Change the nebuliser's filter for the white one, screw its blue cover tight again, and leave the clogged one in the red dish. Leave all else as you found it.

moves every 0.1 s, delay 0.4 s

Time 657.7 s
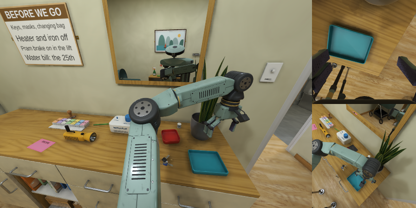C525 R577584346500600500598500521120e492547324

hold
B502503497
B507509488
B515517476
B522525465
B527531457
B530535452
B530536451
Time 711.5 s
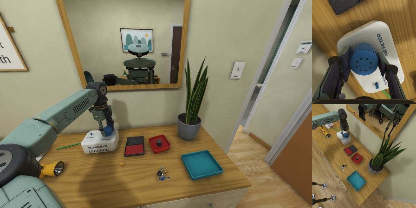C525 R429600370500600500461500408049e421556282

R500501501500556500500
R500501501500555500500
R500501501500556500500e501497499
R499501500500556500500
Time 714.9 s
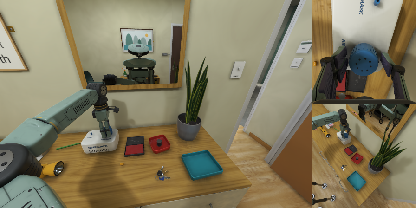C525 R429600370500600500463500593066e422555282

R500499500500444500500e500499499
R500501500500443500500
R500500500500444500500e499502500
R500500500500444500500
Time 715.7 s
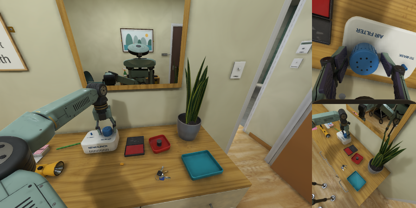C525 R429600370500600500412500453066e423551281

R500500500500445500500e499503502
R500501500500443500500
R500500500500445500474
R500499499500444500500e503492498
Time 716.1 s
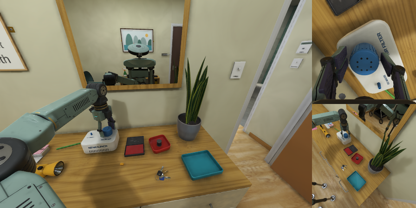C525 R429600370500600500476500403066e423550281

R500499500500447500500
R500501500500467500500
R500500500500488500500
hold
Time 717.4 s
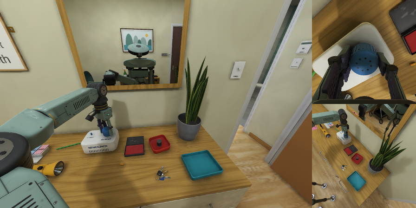C525 R429600370500600500588500452049e425547280

R500501500500555500500
R500501500500555500500
R500501500500556500500
R500501500500556500500
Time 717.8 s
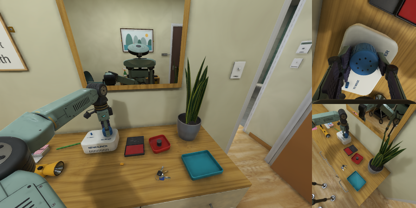C525 R429600370500600500541500409049e423550281

R500501500500556500500
R500501500500555500500
R500501500500555500500
R500501500500556500500
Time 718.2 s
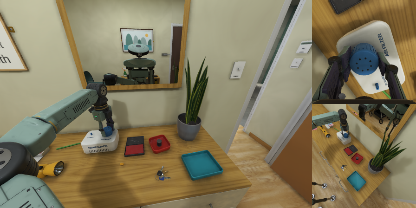C525 R429600370500600500460500408049e422554281

R500502500500556500500
R500502500500557500500
R500502500500556500500
R500502500500555500500
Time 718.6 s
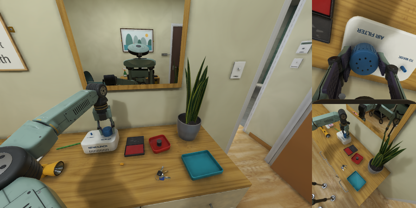C525 R429601370500600500406500467049e421558282

R500502500500556500500e500499500
R500502500500555500500
R500502500500555500500
R500502500500557500500
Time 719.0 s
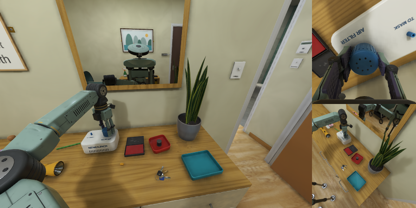C525 R429601370500600500413500549049e420561283

R500502500500556500500e500501500
R500502500500556500500e501494498
R500503500500556500500
R500503500500555500500
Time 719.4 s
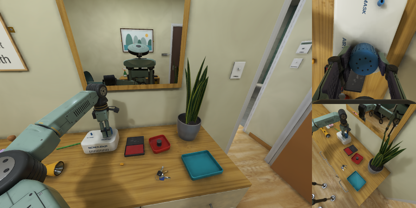C525 R429601370500600500477500597049e420562283

R500503500500549500500
R500503500500541500500
R500503500500531500500
R500503500500522500500
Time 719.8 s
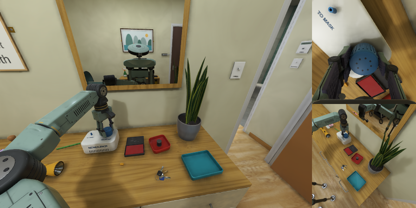C525 R429601370500600500556500583049e420562283

R500502500500514500500
hold
hold
R499502499500501500516
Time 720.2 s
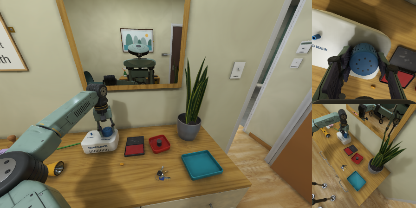C525 R429601371500600500591500542050e420563284

hold
hold
hold
hold
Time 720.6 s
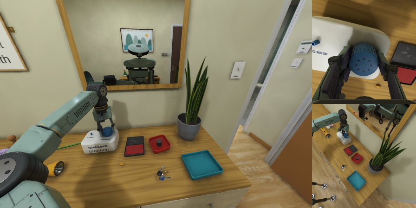C525 R429601371500600500594500535049e420564284

hold
R501499501500500500540
R501493501500500500540
R500485500500500500540
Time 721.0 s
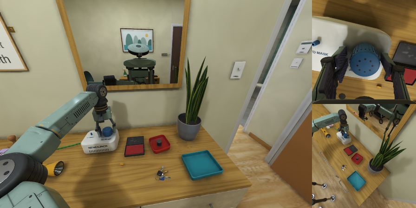C525 R429602370500600500594500534065e419564283

R500472499500500500540
R502461496500500500540
R507457487500500500536
R512459477
R515468471
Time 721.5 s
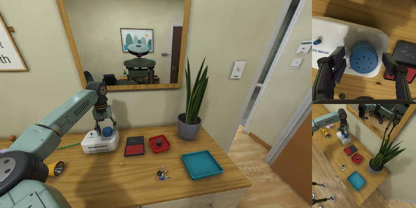C525 R429599370500600500594500534076e420563284

R515478471
R512487478
R507493486
R503498493
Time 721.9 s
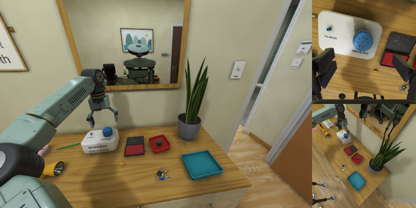C525 R432581365500600500594500534110e422554281

R501500498
hold
hold
R500500500
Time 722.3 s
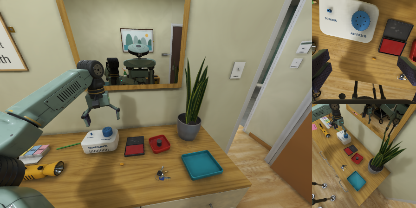C525 R437574355500600501594500534120e420551275

hold
hold
hold
hold
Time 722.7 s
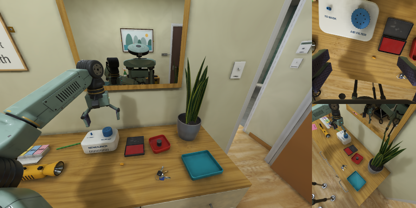C525 R438574355500600500594500534120e420551274

hold
hold
hold
hold
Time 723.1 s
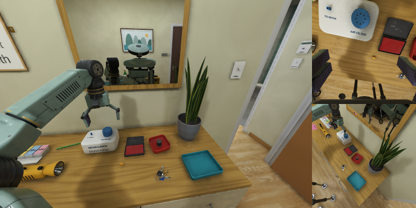C525 R438574355500600500594500534120e420550274

hold
hold
hold
hold
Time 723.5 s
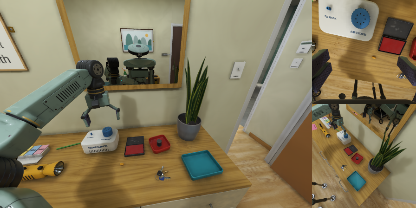C525 R438574355500600500594500534120e420550274

done
